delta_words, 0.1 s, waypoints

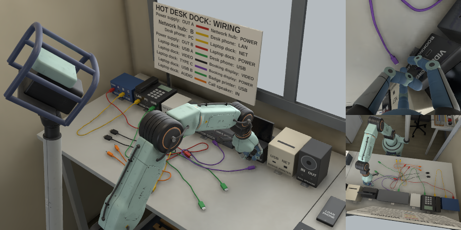R 213 1137 1288, 18 96 21, 63 -28 72, 28, tips 0 28 102, 16 10 147, -16 10 147. Base. Camera 1179, -4 58 81, 100 7 0

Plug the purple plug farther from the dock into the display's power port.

R left 3 up 9 near 9 tipnear 1 cw 3 tipleft 1t500500498i499500500m500500500 B500500500
